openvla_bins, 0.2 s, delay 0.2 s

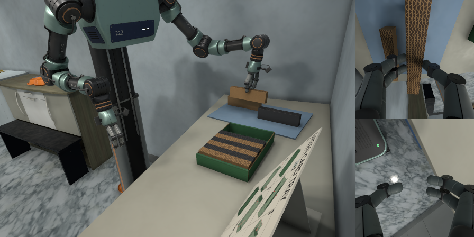R -230 108 853, 27 95 18, 46 4 -89, 40, tips 0 -29 130, 12 28 131, -12 28 131. L 374 -157 1174, -8 88 47, -64 31 -70, 26, tips 0 22 145, 12 -21 146, -12 -21 146. Base. Camera 547, -9 -90 -43

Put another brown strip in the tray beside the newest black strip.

128 128 128 128 128 128 80 128 128 128 128 128 128 128 128 128 117 146 97 124 124 132 22 128 128 128 128 128 128 128 128 128 128 128 128
